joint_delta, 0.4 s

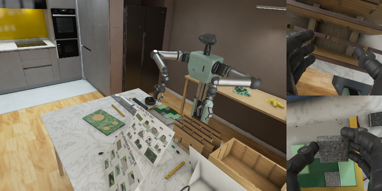R joints 93 39 -110 119 -61 -30 -101, 530 -136 164, 43 9 -90, -5 -99 -12, 46, tips 0 -33 145, 23 18 144, 0 31 147, -23 30 147. L joints 112 75 -114 131 -77 -23 -114, 476 381 242, 40 14 -90, 22 -97 -6, 62, tips 0 41 145, 23 -39 147, 0 -39 147, -23 -39 147. Torso joints 895. Base. Camera 1671 1062 1080, -55 -69 -47, -80 59 7

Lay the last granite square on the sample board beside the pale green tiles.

R468379521400543514491485t500517496i500500500m500485497r500486496 L500501500501500500500499t500500500i500500500m500500500r500500500 B500500500
